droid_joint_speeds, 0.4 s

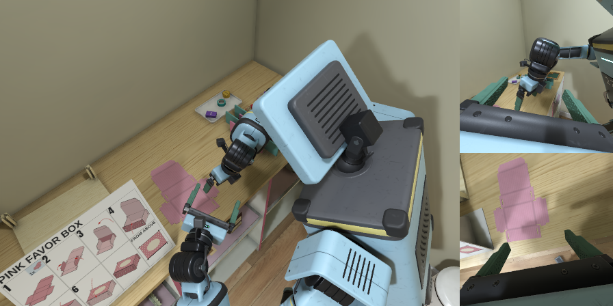R joints 115 7 -81 103 -112 101 114, 479 38 971, 36 -1 -93, -36 -92 -13, 110. L joints 49 46 2 129 -62 62 -49, 409 173 1119, 17 -98 -7, -95 -14 -27, 110. Torso joints 397. Base. Camera 167 550 1867, 29 -56 -78, -89 -45 -1

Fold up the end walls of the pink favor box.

[0.00, 0.00, 0.00, -0.01, 0.00, 0.00, 0.00, 0.00, 0.00, 0.00, 0.00, -0.01, 0.00, 0.00, 0.00, 0.00, 0.000, 0.014, -0.125, -0.042]
